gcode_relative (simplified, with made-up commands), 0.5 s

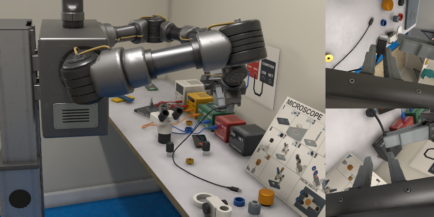R 561 42 252, 23 60 -77, 9 77 63, 29. L 551 93 233, -1 -73 -69, -24 -67 71, 15. Base. Camera 4 -1352 716, 22 93 -31, 98 -22 3

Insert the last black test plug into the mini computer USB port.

T1 G91 G1 X0.9 Y-83.7 Z-96.8 A-24.2 B12.5 C-21.2 S28.8
T2 G91 G1 X0.0 Y0.0 Z0.0 A0.0 B0.0 C0.0 S0.0
